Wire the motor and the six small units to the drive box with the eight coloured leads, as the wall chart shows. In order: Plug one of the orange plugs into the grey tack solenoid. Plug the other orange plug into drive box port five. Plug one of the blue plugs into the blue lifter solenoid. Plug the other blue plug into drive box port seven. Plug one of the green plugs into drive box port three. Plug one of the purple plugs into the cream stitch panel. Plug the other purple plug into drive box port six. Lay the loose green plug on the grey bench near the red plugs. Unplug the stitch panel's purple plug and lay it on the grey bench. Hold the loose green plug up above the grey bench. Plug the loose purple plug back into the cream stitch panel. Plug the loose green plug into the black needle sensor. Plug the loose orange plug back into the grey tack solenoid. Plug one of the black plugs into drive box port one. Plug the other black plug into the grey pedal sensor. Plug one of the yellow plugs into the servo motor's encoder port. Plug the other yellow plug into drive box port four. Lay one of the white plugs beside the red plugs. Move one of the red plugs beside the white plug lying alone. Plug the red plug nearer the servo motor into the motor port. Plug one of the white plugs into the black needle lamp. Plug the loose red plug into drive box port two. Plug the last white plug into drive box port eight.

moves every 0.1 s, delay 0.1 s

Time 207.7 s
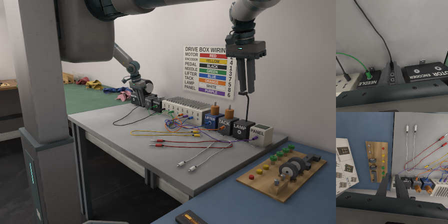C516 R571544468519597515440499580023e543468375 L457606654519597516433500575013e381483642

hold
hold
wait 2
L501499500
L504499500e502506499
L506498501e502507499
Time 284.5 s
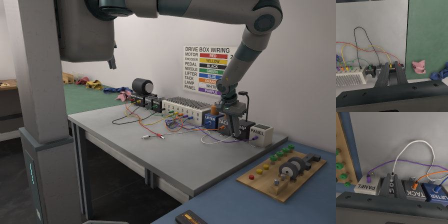C516 R579606518527594523433500574013e569479446 L411544648516597517427500568022e317468620

R501500505e499508500
R502500505e499508499
R503499505501500500500e499507499
R504500504e499507498
R505499504e499507498
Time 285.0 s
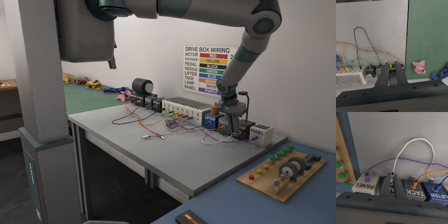C516 R579606520526594523433500574013e569481446 L411544648516597517427500568022e317469620

R504499503e499507499
R504499503e499507499
R504499503e499507499
R505499504e499508499
R505499505e498510497
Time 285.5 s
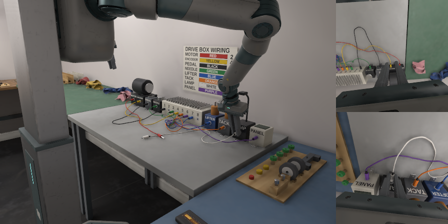C516 R581606522526594523433500575013e569484445 L411544648516597517427500568022e317469620

R506499505
R507499506
R508499507
R508499507
R508499507
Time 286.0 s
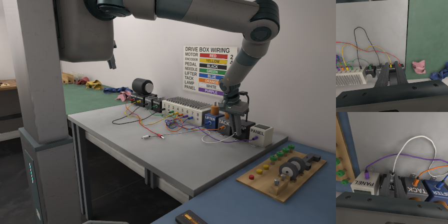C516 R582606522526594523433500575013e568486444 L411544648516597517427500569022e318468621

hold
R500500500501500500500
R500500500501500499500
hold
hold
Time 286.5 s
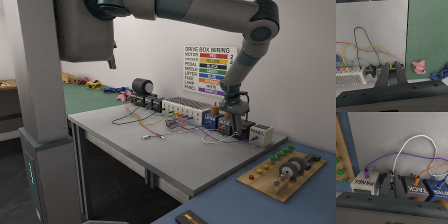C516 R583606523526594523433500575013e568486444 L411544648516597517427500568022e318468621

hold
hold
R500499501 L506503490500504500500
R499499501501500500510 L513508480500508500500
R499499501501500500509 L522515466500515500500
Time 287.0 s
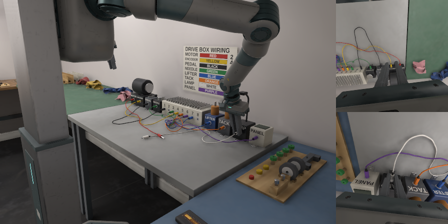C516 R583606523526594523434500575013e568486444 L412544647516597516429500570022e318468621

R498498499 L529520456500519500500
R493491493 L535524446500523500500
R488480486 L538526440500526500500
R482467477 L540528436500527500500e552502529
R478456468 L541528435500528500500e558503530
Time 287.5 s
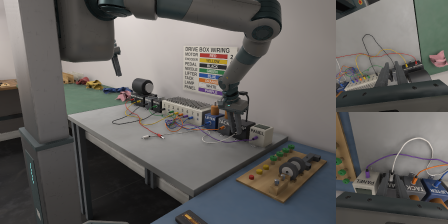C516 R580603521526594524434500575022e568485442 L425554628519597511452499588022e328468628

R481447458499501501500e495476445 L541528436499528500500e567506529
R485442450498502503500e491473437 L541528436499528499500e572510525
R490440445496502504500 L541528436499528499500
R493439443496502505500 L541528436500528499500
R494439442496503505500 L541528436500527500500
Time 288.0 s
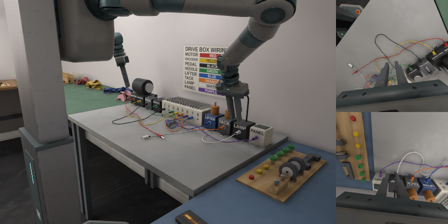C516 R574578501524595521435500576022e565472413 L445567600522597502494499600022e361473640

R495439441496503505500 L541529437500527500500
R495439441496503505500 L541529437499527500500e590525499
R495440443496503505500 L541529437499528499500
R495446448 L541528437499528499500
R495454456498502502500 L540529437500528499500
